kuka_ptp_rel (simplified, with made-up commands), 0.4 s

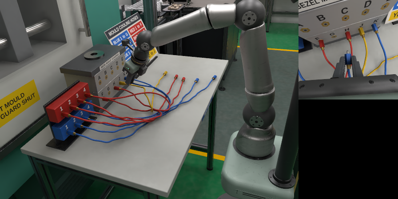R joints 4 6 11 105 -17 42 31, 569 23 126, 48 -12 -87, -24 -97 1, 16. Torso joints 348. Base. Camera 47 943 664, 37 -77 -52, -92 -39 -8

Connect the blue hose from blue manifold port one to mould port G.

PTP_REL {A1 1.40, A2 7.59, A3 1.90, A4 -2.12, A5 3.75, A6 -7.00, A7 -12.81}
GRIP(0.3)
